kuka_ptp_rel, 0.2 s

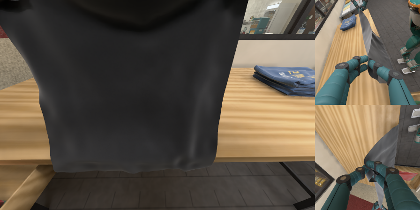R joints 138 78 -114 128 104 -45 -102, 416 -123 1121, 39 34 -85, -92 16 -36, 0, tips 0 -4 147, 12 5 147, -12 5 148. L joints 69 95 -53 110 145 -59 1, 417 220 1126, 13 -77 -62, -90 17 -40, 0, tips 0 10 146, 12 -6 147, -12 -7 147. Torso joints 486. Base. Head 0 35. Camera 196 0 1059, 82 0 -57, 0 -100 0

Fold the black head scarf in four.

R: PTP_REL {A1 -1.83, A2 -2.53, A3 -0.22, A4 -2.99, A5 -1.22, A6 0.46, A7 -0.35}
L: PTP_REL {A1 1.55, A2 -2.65, A3 -2.08, A4 -2.95, A5 -1.76, A6 0.11, A7 0.04}
